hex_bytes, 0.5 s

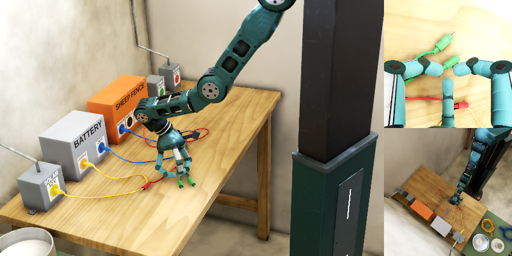R -106 959 1402, 18 84 -51, -68 -27 -68, 19, tips 0 -18 136, 15 9 136, -15 9 136. Base. Camera 983, -3 49 87, 100 6 0

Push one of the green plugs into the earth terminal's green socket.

8008008E4800800800E5C80080E7FF7EB7EF7F58227E97FB800800800
